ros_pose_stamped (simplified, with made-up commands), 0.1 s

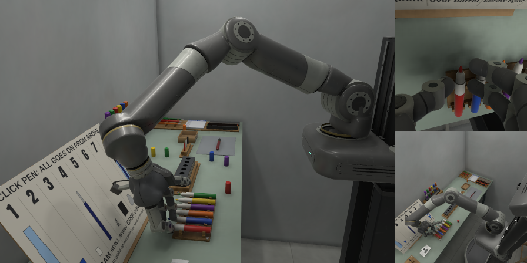R 543 291 49, -28 -27 -92, 0 -96 28, 17, tips 0 -21 175, 30 19 178, 0 19 178, -30 125 157. Base. Camera 365 950 522, 15 -94 -32, -99 -15 -1
pose: {position: {x: 0.5433, y: 0.2906, z: 0.0494}, orientation: {x: 0.980, y: -0.018, z: -0.142, w: 0.139}}
gripper: {position: 0.0167}
thumb: {thumb_x: 0.0000, thumb_y: -0.0212, thumb_z: 0.1755}
index: {index_x: 0.0303, index_y: 0.0187, index_z: 0.1778}
middle: {middle_x: 0.0000, middle_y: 0.0187, middle_z: 0.1778}
ring: {ring_x: -0.0303, ring_y: 0.1247, ring_z: 0.1569}
base: {forward: 0.0000, left: 0.0000, turn_left: 0.000}

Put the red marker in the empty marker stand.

pose: {position: {x: 0.5431, y: 0.2873, z: 0.0376}, orientation: {x: 0.980, y: -0.018, z: -0.141, w: 0.139}}
gripper: {position: 0.0164}
thumb: {thumb_x: 0.0000, thumb_y: -0.0208, thumb_z: 0.1754}
index: {index_x: 0.0303, index_y: 0.0188, index_z: 0.1778}
middle: {middle_x: 0.0000, middle_y: 0.0188, middle_z: 0.1778}
ring: {ring_x: -0.0303, ring_y: 0.1248, ring_z: 0.1568}
base: {forward: 0.0002, left: 0.0000, turn_left: 0.000}
